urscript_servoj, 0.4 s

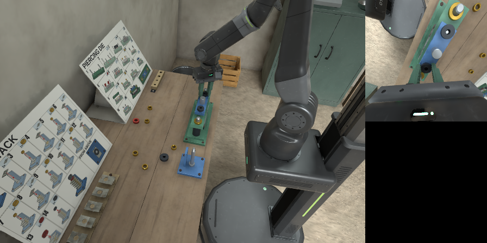R joints 20 26 112 1 42 41, 365 -181 127, 0 1 -100, 88 47 1, 26. Torso joints 465. Base. Camera 381 665 775, 6 -71 -70, -99 -14 6
servoj([0.3552, 0.4591, 1.9515, 0.0091, 0.7289, 0.7195])
rq_move(194)
set_torso([0.465])
set_base([0.000, 0.000, 0.0000])

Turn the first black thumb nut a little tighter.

servoj([0.3523, 0.4595, 1.9549, -0.0029, 0.7262, 0.9350])
rq_move(255)
set_base([0.000, 0.000, 0.0001])
